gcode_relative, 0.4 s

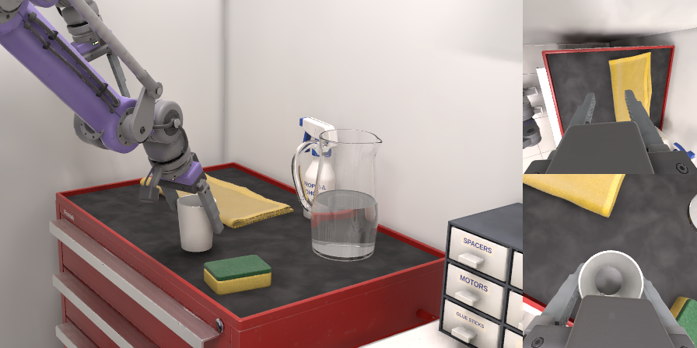R 455 38 843, 46 19 -87, 38 -92 0, 66. L 458 381 1001, 34 2 -94, 94 6 34, 45. Camera -253 -1147 1350, 55 78 -29, 82 -57 2

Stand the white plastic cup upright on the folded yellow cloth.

T1 G91 G1 X49.5 Y59.1 Z33.3 A-0.1 B0.1 C2.4 S63.1
